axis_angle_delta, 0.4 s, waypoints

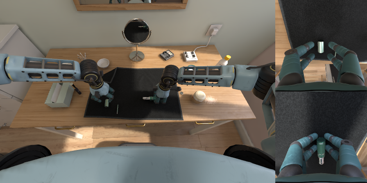R 414 -123 20, 0 7 -100, -100 0 0, 15, tips 19 -16 131, 19 15 131, -19 18 132, -19 -18 132. L 393 179 71, 0 0 -100, 1 -100 0, 35, tips 19 26 131, 19 -25 131, -19 -26 131, -19 26 131. Base. Head 0 60. Camera 120 0 617, 49 0 -87, 0 -100 0

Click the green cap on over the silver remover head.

right position: 0.0 0.0 0.0; gripper: 1.6; thumb: 0.0 0.0 0.0; index: 0.0 0.1 0.0; middle: 0.0 -0.6 -0.2; ring: 0.0 0.6 -0.2
left gripper: 3.5; thumb: 0.0 0.0 0.0; index: 0.0 0.0 0.0; middle: 0.0 0.0 0.0; ring: 0.0 0.0 0.0
base: 0.0 0.0 0.0
head: -0.1 0.0
